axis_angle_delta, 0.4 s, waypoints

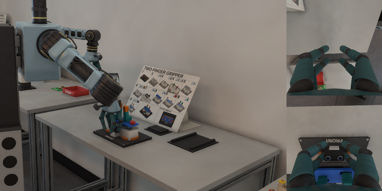R 326 -152 877, 2 0 -100, -30 95 0, 33, tips 18 -25 131, 19 25 131, -19 31 132, -19 -32 132. L 362 299 1033, -7 0 -100, -95 -30 6, 25, tips 18 21 131, 19 -21 131, -19 -20 131, -19 21 131. Base. Camera -195 -1597 1422, 41 88 -25, 91 -42 4

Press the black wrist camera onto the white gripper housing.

right position: -0.1 -0.1 -0.5; rotation: -0.05 1.00 0.04 1.6; gripper: 4.9; thumb: 0.0 -1.4 0.0; index: 0.0 1.4 0.0; middle: 0.0 -3.2 -1.2; ring: 0.0 3.3 -1.2
left position: 0.1 0.0 0.0; rotation: 0.95 0.30 -0.03 0.1; gripper: 2.6; index: 0.0 0.0 0.0; middle: 0.0 0.0 0.0; ring: 0.0 0.0 0.0
base: 0.0 0.0 0.0
